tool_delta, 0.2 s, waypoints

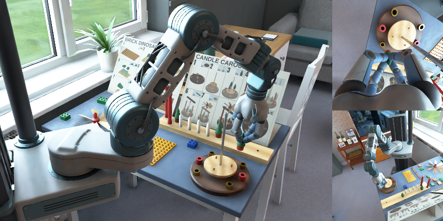R 261 611 896, -9 99 6, -56 -10 82, 9, tips 0 -11 156, 15 0 156, 0 17 157, -13 0 155. Base. Camera 757, 0 50 87, 100 0 0

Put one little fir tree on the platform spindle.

R533486502498503492491t500509495i484501491m500482490r513501493 B500500500
